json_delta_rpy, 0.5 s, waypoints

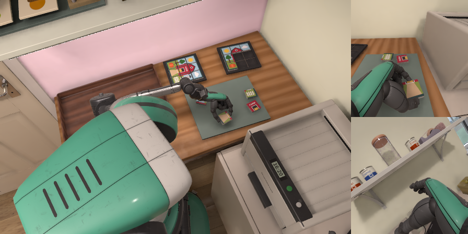R 517 -149 379, 60 78 -15, 79 -56 26, 96, tips 15 -12 123, 21 106 124, 4 106 125, -13 107 122, -28 104 102. L 310 405 50, 28 -55 -79, -89 -46 0, 28, tips 15 -15 125, 15 -73 126, 7 -44 67, -10 -40 59, -21 -40 54. Base. Camera 152 -181 1096, -4 50 -87, 100 -4 -7

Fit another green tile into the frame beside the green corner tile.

{"right": {"position": {"x": 0.1, "y": 0.2, "z": -0.5}, "thumb": {"thumb_x": -0.1, "thumb_y": 0.0, "thumb_z": 0.0}}, "left": {"position": {"x": 30.9, "y": 78.4, "z": 8.3}, "rotation": {"roll": -0.1, "pitch": 0.1, "yaw": 18.5}, "grip": 0.14, "thumb": {"thumb_x": 1.2, "thumb_y": -13.4, "thumb_z": -1.5}, "index": {"index_x": 1.4, "index_y": 13.3, "index_z": -2.5}, "middle": {"middle_x": 0.0, "middle_y": -0.5, "middle_z": -3.5}, "ring": {"ring_x": 0.0, "ring_y": -1.3, "ring_z": -2.1}, "little": {"little_x": 0.0, "little_y": -1.0, "little_z": -1.8}}, "base": {"forward": 0.0, "left": -0.1, "turn_left": 0.0}}
